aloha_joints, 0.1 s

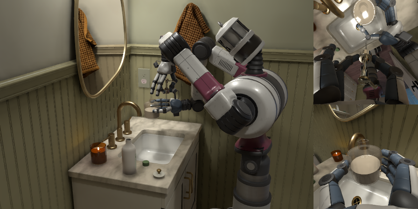R joints 129 -7 -9 121 -35 89 101, 607 -124 317, 80 59 -8, 59 -81 0, 74, tips 0 -48 145, 23 43 146, 0 44 146, -23 44 146. L joints 136 -6 63 68 -40 -83 127, 510 -84 441, 0 0 -100, -38 -92 0, 24, tips 0 21 144, 23 -78 145, 0 -21 146, -23 -78 145. Torso joints 218. Camera -231 1289 851, 48 -82 -30, -86 -50 0
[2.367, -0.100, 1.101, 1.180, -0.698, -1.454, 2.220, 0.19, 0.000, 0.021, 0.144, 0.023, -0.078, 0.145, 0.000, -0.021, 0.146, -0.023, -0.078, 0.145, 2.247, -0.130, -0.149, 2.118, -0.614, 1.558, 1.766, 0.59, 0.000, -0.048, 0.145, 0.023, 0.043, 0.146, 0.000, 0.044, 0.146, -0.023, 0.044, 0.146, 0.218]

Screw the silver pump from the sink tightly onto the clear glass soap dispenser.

[2.376, -0.104, 1.101, 1.165, -0.687, -1.468, 2.228, 0.08, 0.000, 0.008, 0.139, 0.023, -0.078, 0.145, 0.000, 0.003, 0.137, -0.023, -0.078, 0.145, 2.204, -0.120, -0.189, 2.158, -0.790, 1.675, 1.712, 0.47, 0.000, -0.012, 0.138, 0.023, 0.022, 0.143, 0.000, 0.023, 0.144, -0.023, 0.023, 0.143, 0.219]
